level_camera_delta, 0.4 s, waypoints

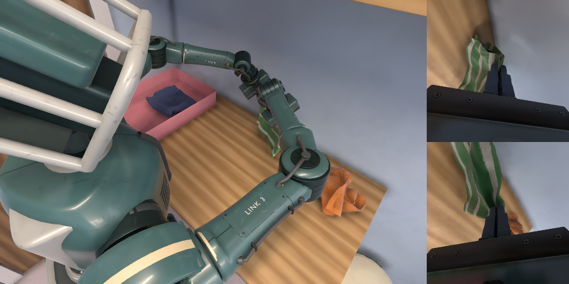R 271 541 612, 48 83 28, 77 -55 32, 2. L 219 552 767, 54 83 11, 78 -54 31, 4. Base. Camera 1475, 1 72 69, 100 -2 0

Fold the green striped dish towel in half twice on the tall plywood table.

R499499500499501501498 L499500500500500500496 B461496518
